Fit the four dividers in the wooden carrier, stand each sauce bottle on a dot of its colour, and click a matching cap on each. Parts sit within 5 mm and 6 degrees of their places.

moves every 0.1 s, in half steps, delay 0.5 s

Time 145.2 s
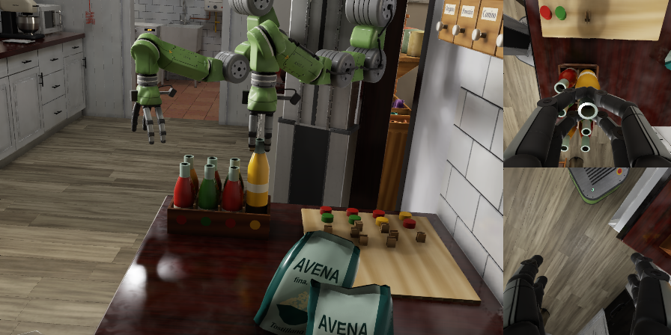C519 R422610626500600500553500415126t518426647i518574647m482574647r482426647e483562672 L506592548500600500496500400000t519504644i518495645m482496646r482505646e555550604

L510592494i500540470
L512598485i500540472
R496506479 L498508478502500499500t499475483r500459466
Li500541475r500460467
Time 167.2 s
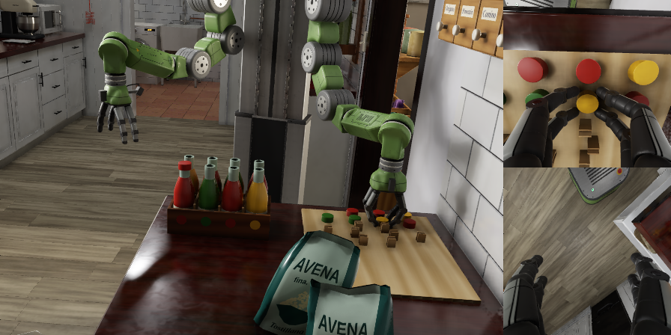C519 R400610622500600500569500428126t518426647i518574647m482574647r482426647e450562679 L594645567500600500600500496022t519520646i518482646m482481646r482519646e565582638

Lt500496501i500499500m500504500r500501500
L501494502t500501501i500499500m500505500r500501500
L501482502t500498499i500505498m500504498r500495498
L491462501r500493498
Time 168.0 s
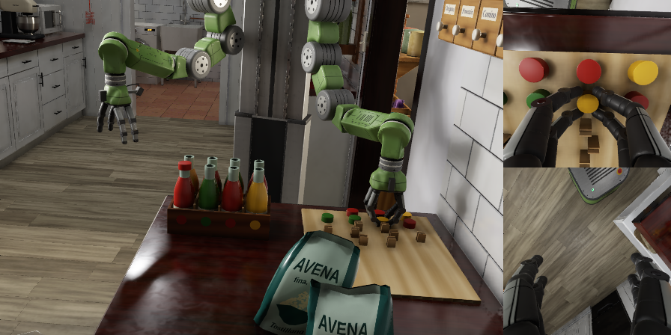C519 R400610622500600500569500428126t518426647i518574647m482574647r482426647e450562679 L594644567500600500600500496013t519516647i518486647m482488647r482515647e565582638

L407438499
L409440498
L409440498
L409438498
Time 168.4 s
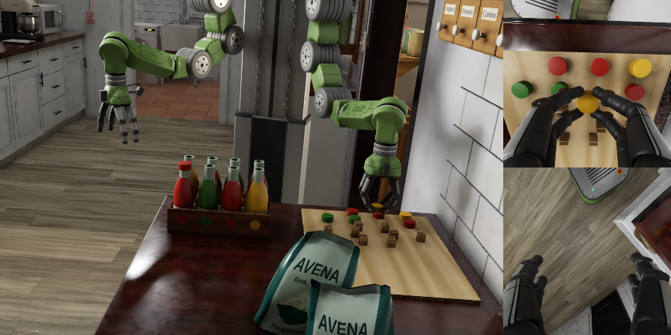C519 R400610622500600500569500428126t518426647i518574647m482574647r482426647e450562679 L587633567500600499600500496011t519515646i518488646m482488646r482513646e563581640

L407438499
L407440499
L407440499
L405442498
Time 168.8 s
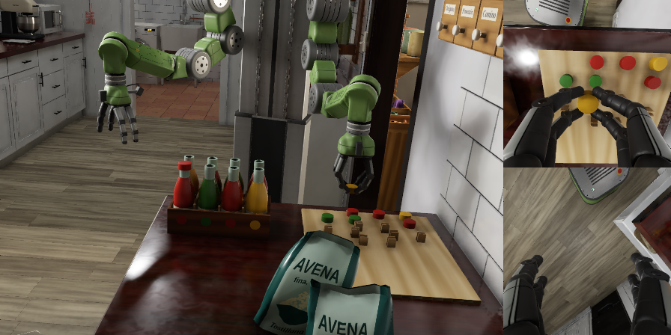C519 R399610622500600500569500428126t518426647i518574647m482574647r482426647e450562679 L567620566501600499600499496011t519515646i518488646m482488646r482513646e558578641

L403448500
L403458500
L398466500
L395474498
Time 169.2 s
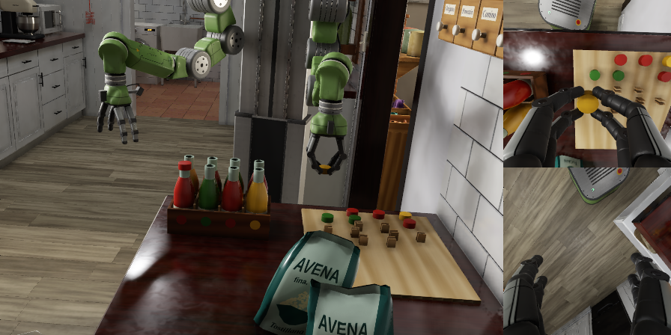C519 R400610622500600500569500428126t518426647i518574647m482574647r482426647e450562679 L548607566501600500600499496011t519515646i518488646m482488646r482513646e554572639

L393484499
L391492500
L391496500
L393498499
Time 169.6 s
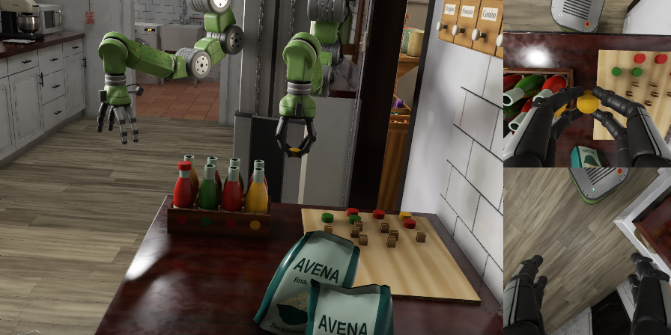C519 R399610622500600500569500428126t518426647i518574647m482574647r482426647e450562679 L527597565501600500600499496011t519515646i518488646m482488646r482513646e548563635

L392500497
L393500499
L393498499
L402498498
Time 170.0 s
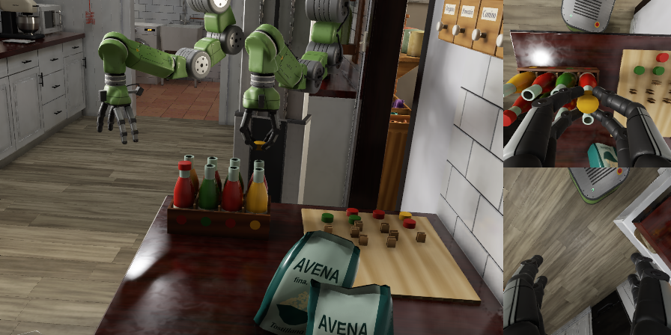C519 R399610622500600500569500428126t518426647i518574647m482574647r482426647e450562679 L503594565501600500600499496011t519515646i518488646m482488646r482513646e538560629

L415498499
L436498500
L460498499
L478498499
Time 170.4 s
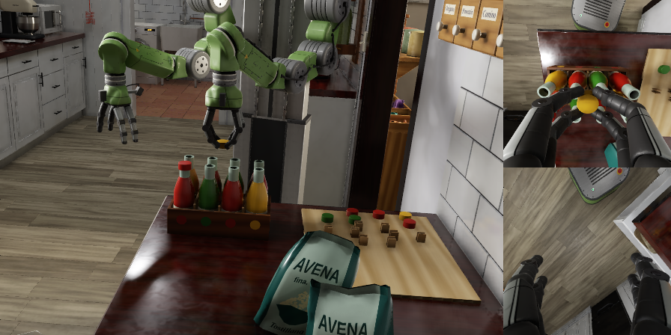C519 R399610622500600500569500428126t518426647i518574647m482574647r482426647e450562679 L480595564501600500600499496011t519515646i518488646m482488646r482513646e525559622

hold
hold
hold
hold
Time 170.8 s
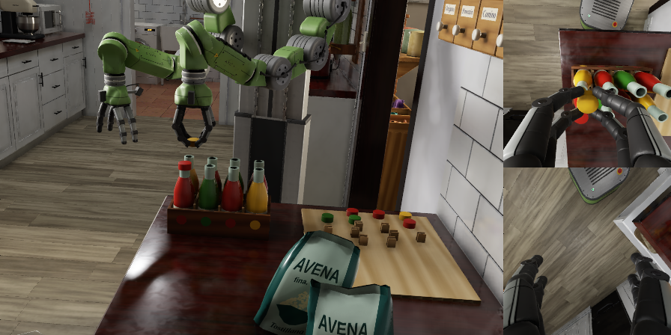C519 R399610622500600500569500428126t518426647i518574647m482574647r482426647e450562679 L463595564501600500600499496011t519515646i518488646m482488646r482513646e513556618

hold
hold
L506500501
hold
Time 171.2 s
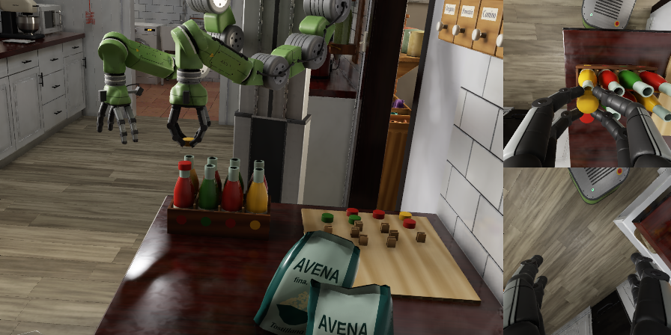C519 R399610622500600500569500428126t518426647i518574647m482574647r482426647e450562679 L461594564500600500600500496011t519515646i518488646m482488646r482513646e511556617

L506498501
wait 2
L502512503
L502528503
L502538503
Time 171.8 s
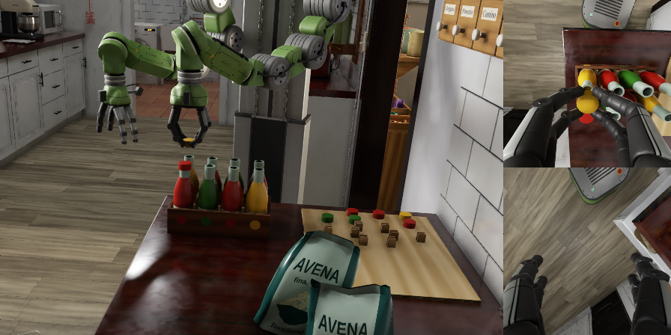C519 R399610622500600500569500428126t518426647i518574647m482574647r482426647e450562679 L461595564500600500600500496011t519515646i518488646m482488646r482513646e512556617

L502540503
L504536502
L504526502
L504512502
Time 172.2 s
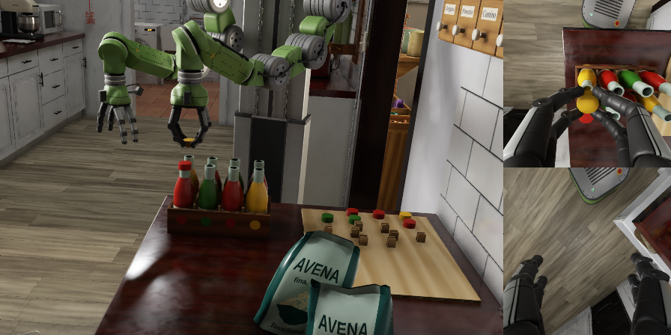C519 R399610622500600500569500428126t518426647i518574647m482574647r482426647e450562679 L461596564500600500600500496011t519515646i518488646m482488646r482513646e512557617

L504504502
hold
hold
Li500502500m500502500r500497499
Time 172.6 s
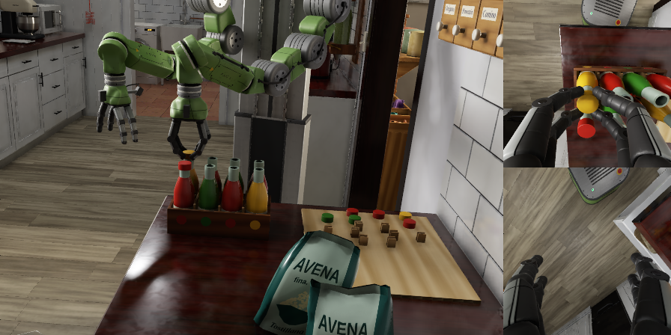C519 R399610622500600500569500428126t518426647i518574647m482574647r482426647e450562679 L461604564500600500600500496011t519515646i518488646m482488646r482513646e512561618

L503504501t500499500i500501500m500501500r500499500
Lt500501500i500499500m500499500r500501500
L504506502t500502500i500499500r500502500
Lt500502500i500498500m500497500r500502500
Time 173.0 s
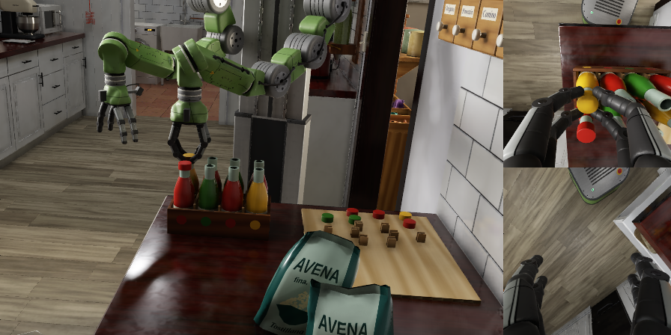C519 R399610622500600500569500428126t518426647i518574647m482574647r482426647e450562679 L461606564500600500600500496011t519515646i518488646m482488646r482513646e513562619

Lt500503500i500497500m500497500r500503500
L503486501t500506500i500492500m500493500r500507500
L504470502t500511500i500486500m500488500r500512500
L509454504t500511500i500487500m500487500r500513500
L517450504
L537460503m500495500
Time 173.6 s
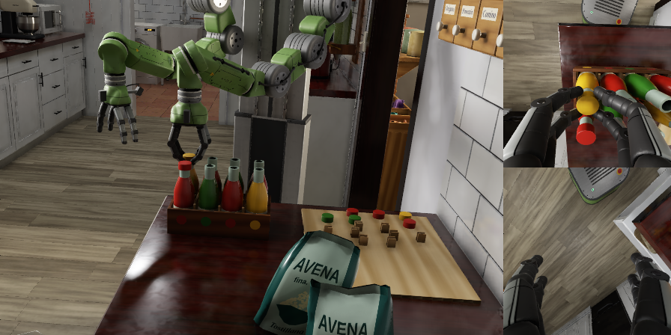C519 R399610622500600500569500428126t518426647i518574647m482574647r482426647e450562679 L461606564500600500600500496014t519516646i518486647m482487646r482514647e513562619

L560480505
L586494505
L603500506m500499500
L612502505
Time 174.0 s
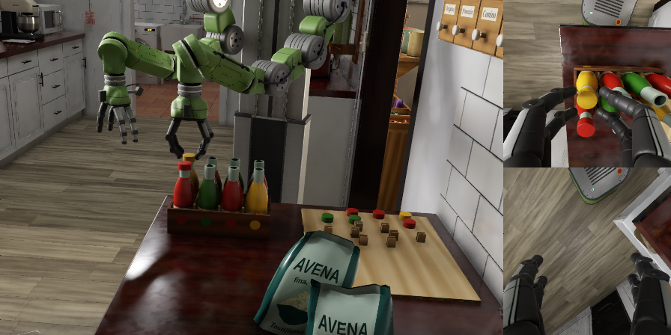C519 R399610622500600500569500428126t518426647i518574647m482574647r482426647e450562679 L461602564500600500600500496037t519527646i518474647m482475646r482525647e513560618

L615502506
L616504508
L613504507
L613504507
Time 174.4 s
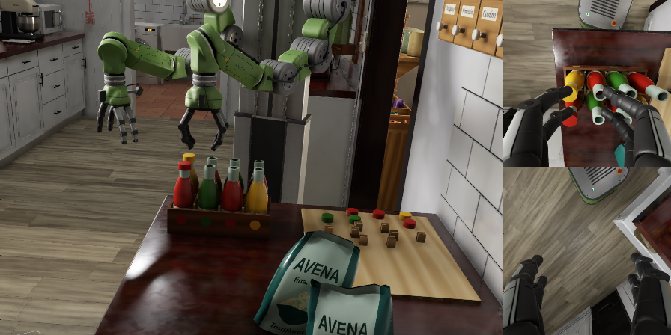C519 R399610622500600500569500428126t518426647i518574647m482574647r482426647e450562679 L472596565500600500600500496044t519530646i518470647m482471646r482530647e519561621

L613508507
L610518506
L607530506
L603548506
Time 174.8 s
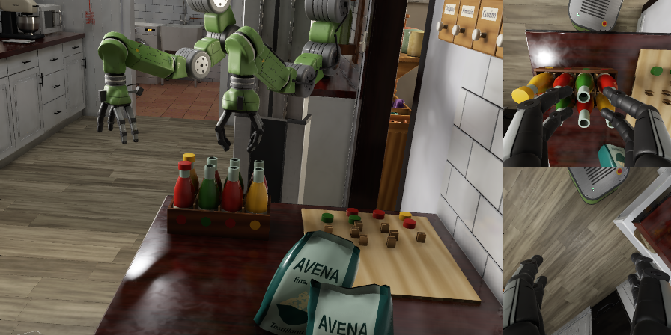C519 R399610622500600500569500428126t518426647i518574647m482574647r482426647e450562679 L496597566499600499600501496044t519530646i518470647m482470646r482530647e534563627

L591564506
L580576507
L571584505
L566588504
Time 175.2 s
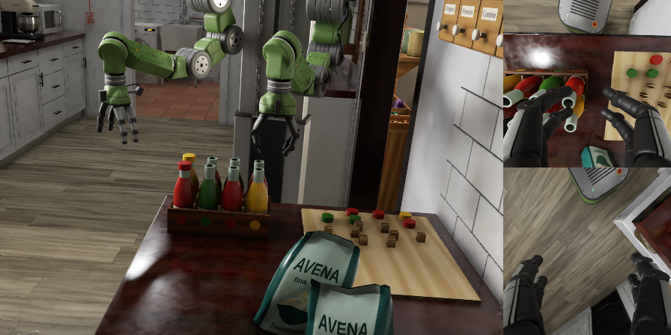C519 R399610622500600500569500428126t518426647i518574647m482574647r482426647e450562679 L519599567499600500600501496044t519530646i518470647m482470646r482530647e545564634

L564586505499498498500
L555576505
L545564505
L534546505
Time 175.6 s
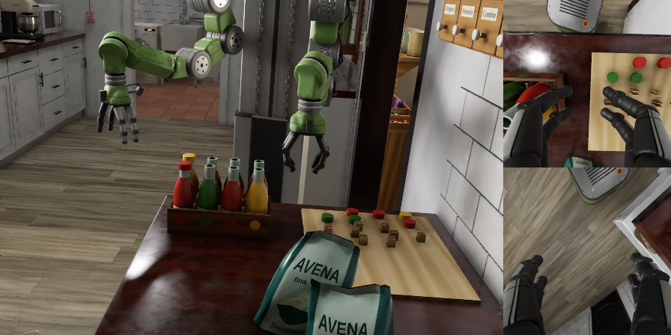C519 R399610622500600500569500428126t518426647i518574647m482574647r482426647e450562679 L539611568499600500600501496044t519530646i518470647m482470646r482530647e551573640

L524528504
L511512503
hold
Le500458500
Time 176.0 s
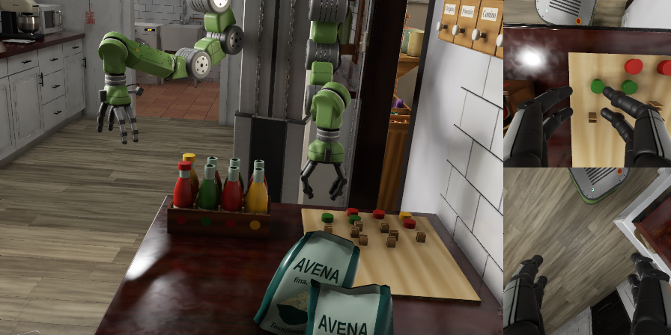C519 R399610622500600500569500428126t518426647i518574647m482574647r482426647e450562679 L552629568500600500600500496044t519530646i518470647m482470646r482530647e555581644

hold
hold
hold
L499498503
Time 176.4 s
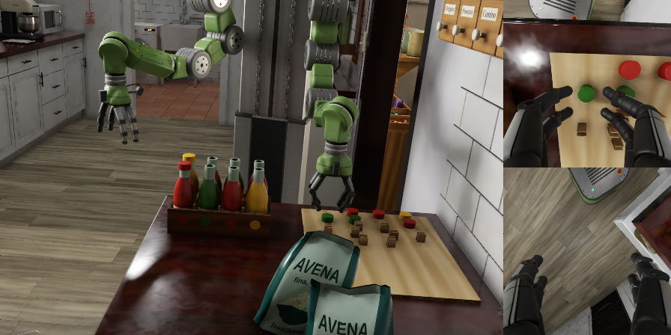C519 R400610622500600500569500428126t518426647i518574647m482574647r482426647e450562679 L557637568500600500600500496044t519530646i518470647m482470646r482530647e556583645

Le500458500
L498498501
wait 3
L501508502t500495500i500505500m500505500r500495500
L501520502
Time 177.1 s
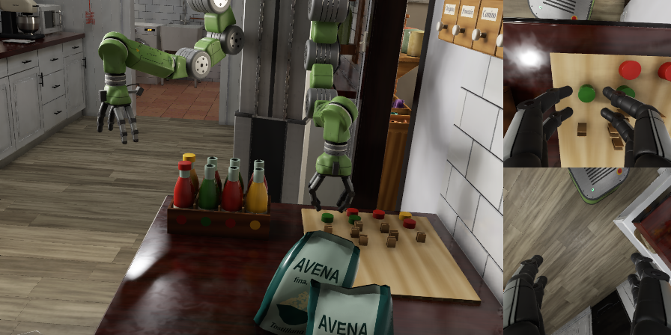C519 R400610622500600500569500428126t518426647i518574647m482574647r482426647e450562679 L557637569500600500600500497044t519530646i518470647m482470646r482530647e555583645

L501530502501502502500i500505500r500495500
L501536502t500496500i500505500m500504500r500495500
L501530502500500500500t500496500i500505500m500504500r500495500
L501520502t500496500i500505500m500504500r500495500
L501510502t500496500i500505500m500504500r500495500
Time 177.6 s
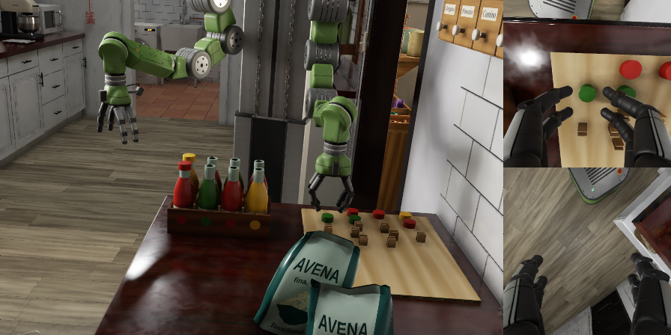C519 R399610622500600500569500428126t518426647i518574647m482574647r482426647e450562679 L556637568500600500600500497042t519529646i518471647m482471646r482529647e555583645

Lt500496500i500505500m500504500r500495500
Lt500496500i500505500m500504500r500495500
Lt500496500i500505500m500504500r500495500
Lt500496500i500505500m500504500r500495500
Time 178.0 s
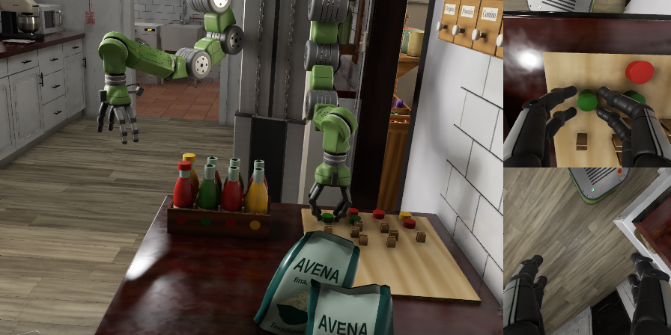C519 R399610622500600500569500428126t518426647i518574647m482574647r482426647e450562679 L557644568500600501600500496029t519523646i518478647m482477646r482523647e556585645

Lt500496500i500505500m500504500r500495500
Lt499496500i500505500m500504500r500495500
Lt499498500i500500499m500504500r500501500
L500500504i500502499m500501500r500498499
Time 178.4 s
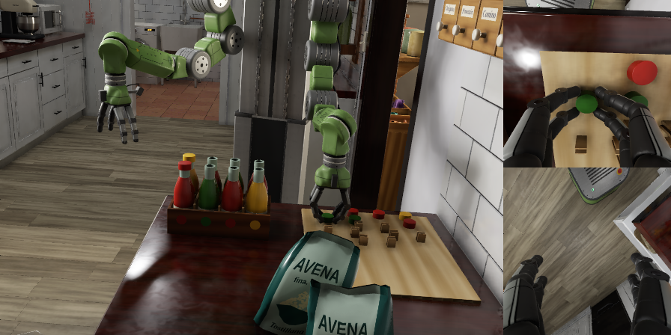C519 R399610622500600500569500428126t518426647i518574647m482574647r482426647e450562679 L557645568500600500600500496019t519518646i518483647m482481646r482518647e556585645

L500488504t500497499i500506498m500504498r500495498
L498472501
L489446497i500505499
L475426494i500504499m500503499
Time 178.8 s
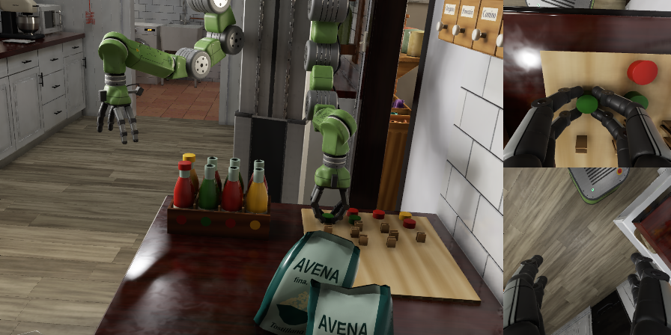C519 R399610622500600500569500428126t518426647i518574647m482574647r482426647e450562679 L557645568500600500600500496011t519514647i518487647m482485647r482513647e556585645

L457414492
L443410488
L437406485
L436406484
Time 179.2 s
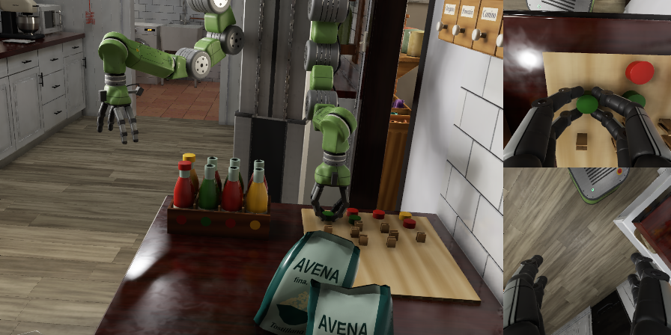C519 R400610622500600500569500428126t518426647i518574647m482574647r482426647e450562679 L556643568500600500600500496010t518514647i518488646m482486646r482513646e555585645

L433408483
L430412483
L422422481
L412434480
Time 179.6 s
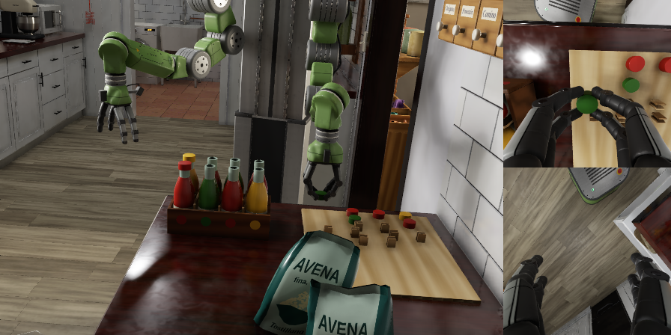C519 R400610622500600500569500428126t518426647i518574647m482574647r482426647e450562679 L548625566500600500600500496010t518514647i518488647m482486646r482513646e554580641

L404450478
L398466477
L394482474
L391492474
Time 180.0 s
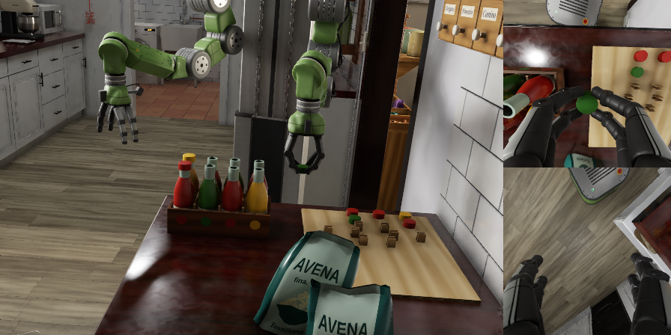C519 R399610622500600500569500428126t518426647i518574647m482574647r482426647e450562679 L534606563500600500600500496010t518514647i518488647m482486646r482513646e549570633

L391498474
L392498475
L405498480
L420498482
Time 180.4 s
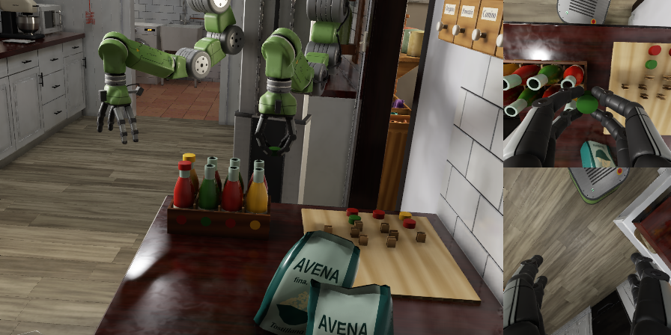C519 R399610622500600500569500428126t518426647i518574647m482574647r482426647e450562679 L513595558501600501600499496010t518514647i518488647m482486646r482513646e540560624

L445500487
L467500492
L488500496
Le505462508
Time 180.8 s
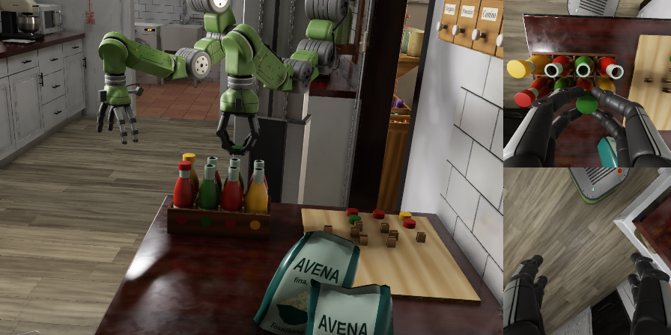C519 R399610622500600500569500428126t518426647i518574647m482574647r482426647e450562679 L490594552501600501600499496010t518514647i518488647m482486646r482513646e526557614

hold
Le507462512
hold
hold
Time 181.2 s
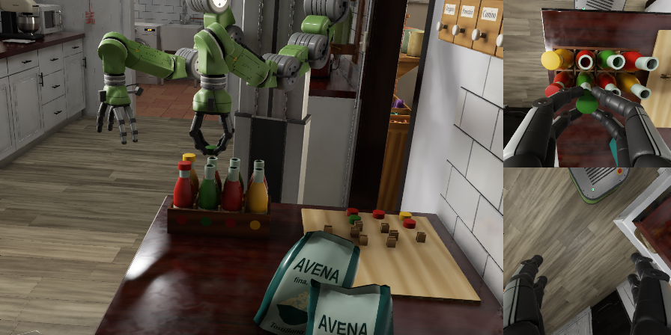C519 R399610622500600500569500428126t518426647i518574647m482574647r482426647e450562679 L476594549501600501600499496010t518514647i518488647m482486646r482513646e518554609

hold
L505498504
hold
L504498502
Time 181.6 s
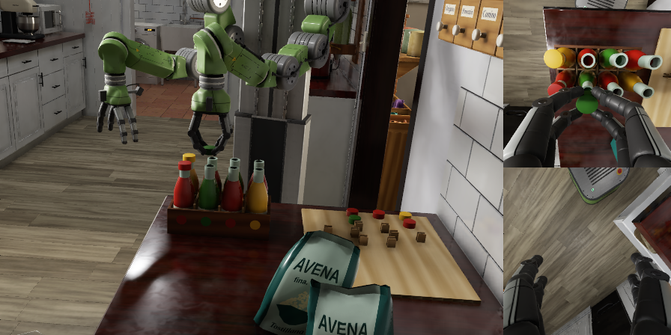C519 R399610622500600500569500428126t518426647i518574647m482574647r482426647e450562679 L476594548500600500600500496010t518514647i518488647m482486646r482513646e518554609

L503498501
hold
L504504502
L504512502
L503522501
L503532501498500501500
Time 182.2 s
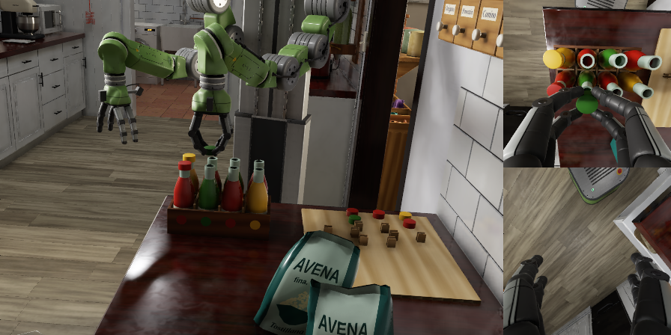C519 R399610622500600500569500428126t518426647i518574647m482574647r482426647e450562679 L476594549500600500600500496010t518514647i518488647m482486646r482513646e518555609

L503536501
L504532502i499504498m499503499r499496499
L501522502
L502520503
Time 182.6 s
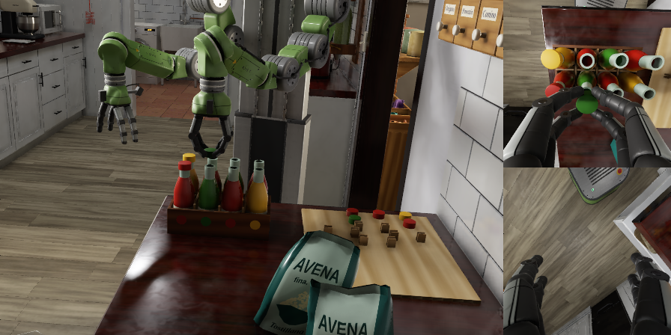C519 R399610622500600500569500428126t518426647i518574647m482574647r482426647e450562679 L476596548500600501600500496010t518514647i518488647m482486646r482513646e518555609

L504514502
hold
hold
L503502501t500498499i499503499m499502499r499497499
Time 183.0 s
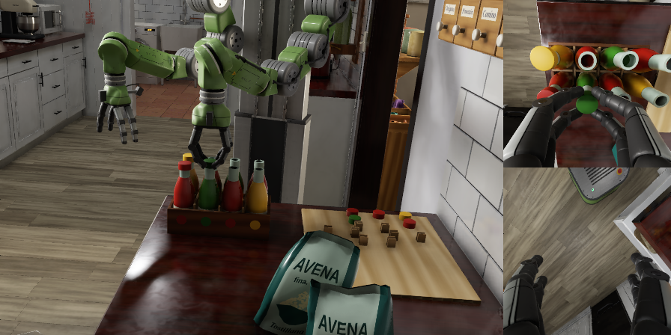C519 R399610622500600500569500428126t518426647i518574647m482574647r482426647e450562679 L476603548500600500600500496010t518514647i518488646m482486646r482513647e519559610

L503504501t500499500i500501500m500501500r500499500
Lt500501500i500499500m500499500r500501500
L504506502t500502500r500502500
Lt500502500i500498500m500498500r500502500
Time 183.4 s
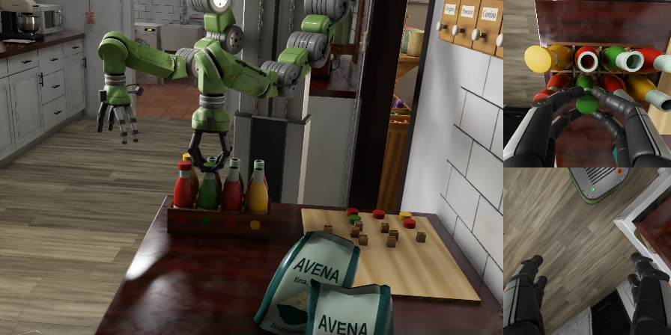C519 R399610622500600500569500428126t518426647i518574647m482574647r482426647e450562679 L476606548500600500600500496009t518513647i518488646m482486646r482513647e519560611

Lt500503500i500497500m500497500r500503500
L503488501t500506500i500494500m500494500r500506500
L504470502t500510500i500487500m500489500r500511500
L509452504t500512500i500486500m500487500r500513500
L517446508m500491500
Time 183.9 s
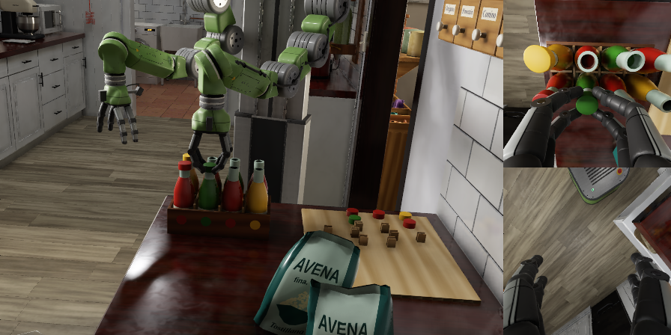C519 R399610622500600500569500428126t518426647i518574647m482574647r482426647e450562679 L476606548500600500600500496012t519515647i518486646m482485646r482514647e519560611

L537462514i500495500
L559482519
L585496527
L601500533
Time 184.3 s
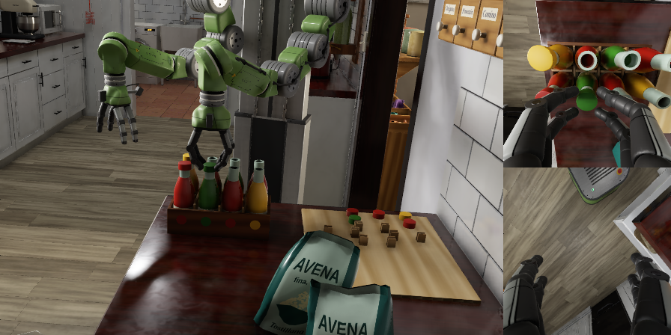C519 R399610622500600500569500428126t518426647i518574647m482574647r482426647e450562679 L476603548500600500600500496030t519523647i518477646m482477646r482522647e519559610

L611504537
L612504536
L612506536
L612510536
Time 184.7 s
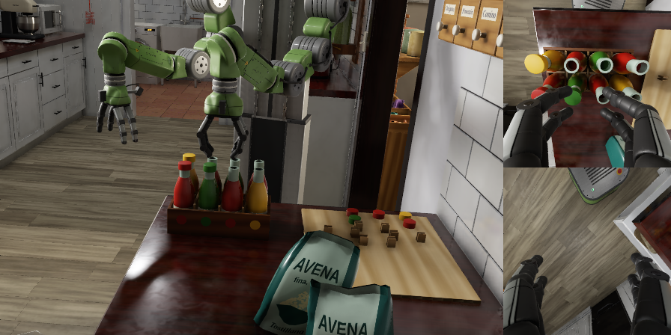C519 R399610622500600500569500428126t518426647i518574647m482574647r482426647e450562679 L485596551499600499600501496043t519530647i518470646m482470646r482530647e523559612

L608520534
L606530533
L603542532
L598552533
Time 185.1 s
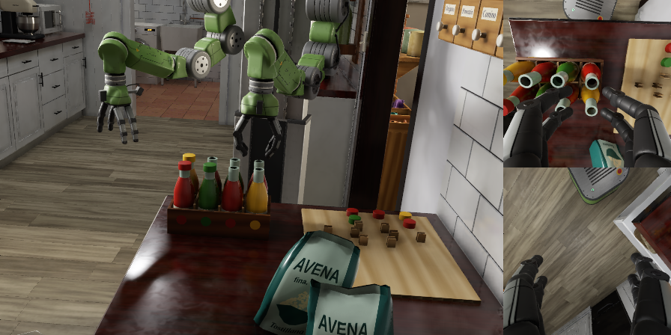C519 R399610622500600500569500428126t518426647i518574647m482574647r482426647e450562679 L508597558499600499600501496043t519530647i518470646m482470646r482530647e536563623

L593562531
L589568529
L586570528
L586570528
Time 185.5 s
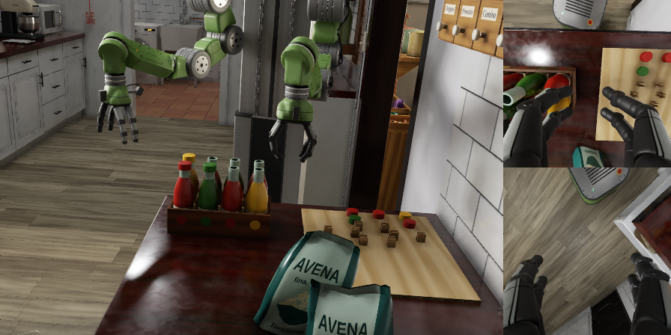C519 R399610622500600500569500428126t518426647i518574647m482574647r482426647e450562679 L530602565499600499600501496043t519530647i518470646m482470646r482530647e547566634

L585568530
L584566528
L573558525
L563550522
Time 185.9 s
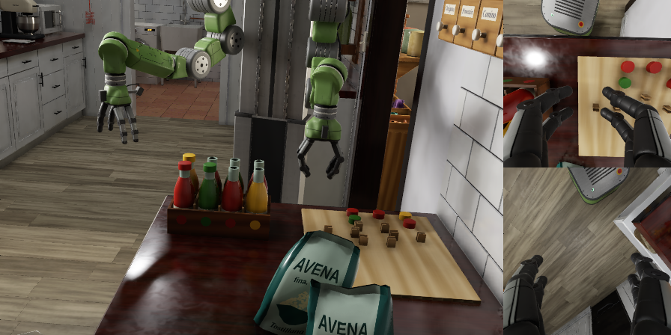C519 R399610622500600500569500428126t518426647i518574647m482574647r482426647e450562679 L549615571499600500600501496043t519530647i518470646m482470646r482530647e554575643

L546536516
L528522511
L513510506
hold
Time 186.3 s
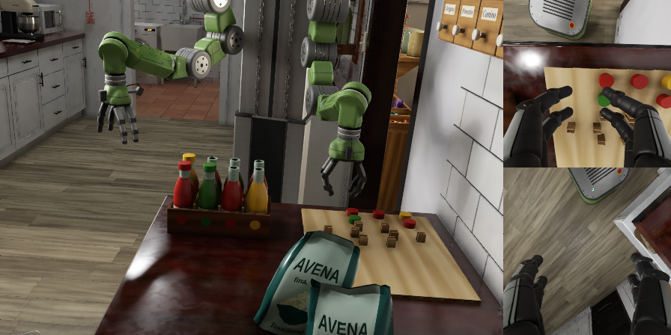C519 R400610622500600500569500428126t518426647i518574647m482574647r482426647e450562679 L567630577499600500600501496043t519530647i518470646m482470646r482530647e557582651

hold
hold
hold
hold
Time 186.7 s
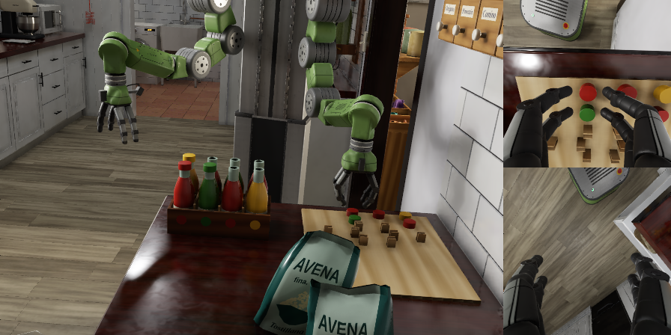C519 R400610622500600500569500428126t518426647i518574647m482574647r482426647e450562679 L576637579499600500600501496043t519530647i518470646m482470646r482530647e558584653

L497498502
hold
hold
hold
L501508502t500495500i500505500m500504500r500495500
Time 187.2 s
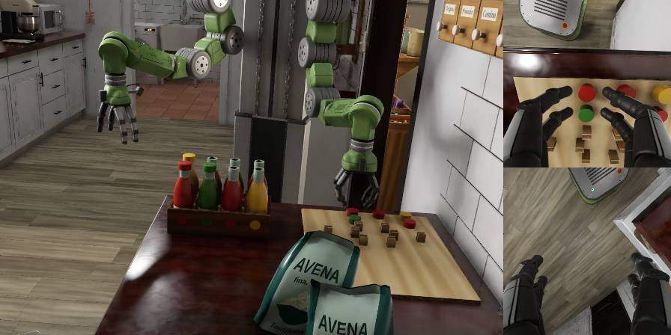C519 R400610622500600500569500428126t518426647i518574647m482574647r482426647e450562679 L576637579500600500600500496043t519530647i518470646m482470646r482530647e558584654

L502518503
L502530503t500495500m500504500r500495500
L501536502t500495500i500505500m500504500r500495500
L501530502t500495500m500504500r500495500
L501520502t500495500i500504500m500504500r500495500
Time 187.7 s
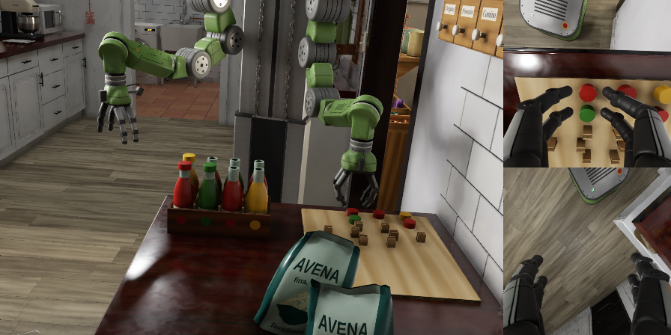C519 R399610622500600500569500428126t518426647i518574647m482574647r482426647e450562679 L575637579500600500600500496043t519530647i518470646m482470646r482530647e557584654

L501510502t500495500i500504500m500504500r500495500
Lt500495500i500504500m500504500r500495500
Lt500495500i500504500m500504500r500495500
Lt500495500i500504500m500504500r500495500
